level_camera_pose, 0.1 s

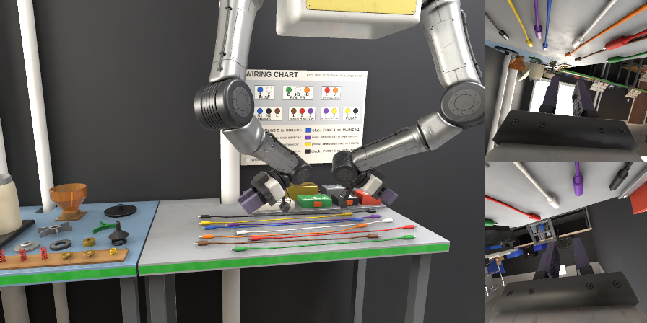R 448 280 915, 83 55 9, -6 -8 99, 26. L 10 279 828, -81 55 -23, 32 7 -94, 26. Base. Camera 368, 0 19 98, 100 0 0
R612570479583555509494492599026 L502570457419555477532507406026 B500500500

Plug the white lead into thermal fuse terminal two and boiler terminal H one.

R612575478586549516483498598026 L502574456415549482522502402026
